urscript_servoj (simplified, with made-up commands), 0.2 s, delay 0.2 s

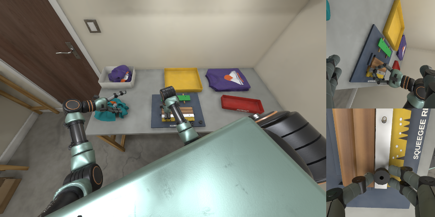R joints 7 -4 98 -4 -105 -163, 456 -215 860, 0 0 -100, -95 31 0, 22, tips 0 -20 144, 12 20 146, -12 19 146. L joints 23 0 82 58 -88 109, 577 39 1008, 17 -85 -50, 10 -49 86, 126, tips 0 75 145, 12 -74 147, -12 -74 147. Torso joints 806. Base. Camera 117 -29 1554, 48 -23 -85, -42 -91 0
right: servoj([0.1288, -0.0743, 1.7052, -0.0763, -1.8319, -2.8386])
right: rq_move(210)
right: set_thumb([0.000, -0.020, 0.144])
right: set_index([0.012, 0.020, 0.146])
right: set_middle([-0.012, 0.019, 0.146])
left: servoj([0.4025, -0.0012, 1.4384, 1.0115, -1.5413, 1.8999])
left: rq_move(0)
left: set_thumb([0.000, 0.075, 0.145])
left: set_index([0.012, -0.074, 0.147])
left: set_middle([-0.012, -0.074, 0.147])
set_torso([0.806])
set_base([0.000, 0.000, 0.0000])

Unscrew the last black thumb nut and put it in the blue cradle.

right: servoj([0.1271, -0.0686, 1.7081, -0.0702, -1.8344, -1.9433])
right: rq_move(208)
right: set_thumb([0.000, -0.020, 0.143])
right: set_middle([-0.012, 0.020, 0.146])
set_base([0.000, 0.000, 0.0003])
